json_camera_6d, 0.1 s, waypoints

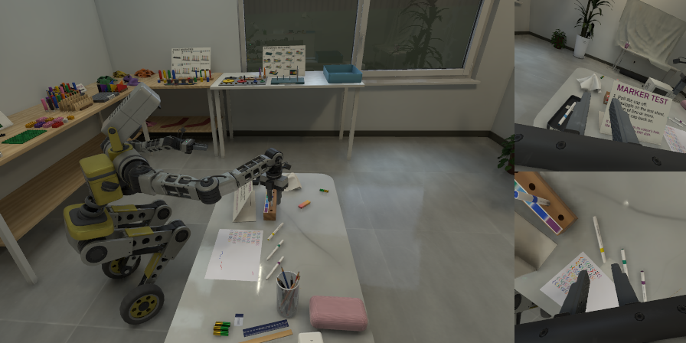R 74 124 1281, 4 87 48, 84 24 -49, 33. L -292 -135 1655, 99 12 -1, -5 37 -93, 28. Base. Camera 919, -4 -87 -49
{"right": {"position": [0.074, 0.124, 1.281], "rotation": [0.547, -0.425, 0.721, 0.836, 0.237, -0.495], "gripper": 0.033}, "left": {"position": [-0.292, -0.135, 1.655], "rotation": [0.104, -0.921, -0.376, -0.054, 0.372, -0.927], "gripper": 0.028}, "base": [0.000, 0.000, 0.000]}

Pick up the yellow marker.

{"right": {"position": [0.077, 0.212, 1.327], "rotation": [0.560, -0.420, 0.714, 0.828, 0.250, -0.502], "gripper": 0.033}, "left": {"position": [-0.291, -0.134, 1.655], "rotation": [0.105, -0.917, -0.385, -0.058, 0.381, -0.923], "gripper": 0.028}, "base": [0.000, 0.000, -0.001]}
